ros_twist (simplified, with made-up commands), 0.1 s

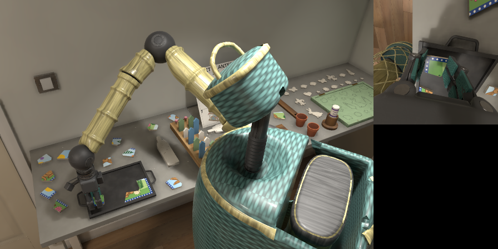R 612 80 56, -1 -1 -100, 73 -69 0, 47. Base. Camera -81 582 1057, 38 -68 -63, -87 -48 -1

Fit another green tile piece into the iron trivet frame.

twist: {linear: {x: 0.004, y: 0.025, z: -0.011}, angular: {x: 0.00, y: 0.00, z: 0.00}}
gripper: {position: 0.037}
cmd_vel: {linear: {x: 0.000, y: 0.000}, angular: {z: 0.00}}
